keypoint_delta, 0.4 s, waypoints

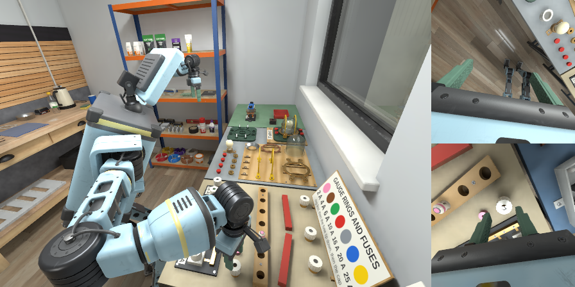R 22 536 331, 0 100 0, -55 0 -84, 47. L -137 304 1190, 0 100 0, 37 0 -93, 110. Base. Camera 1461, -3 47 88, 100 6 0

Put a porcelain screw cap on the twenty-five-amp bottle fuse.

R500539496499501502504501499 L500500500 B500500500
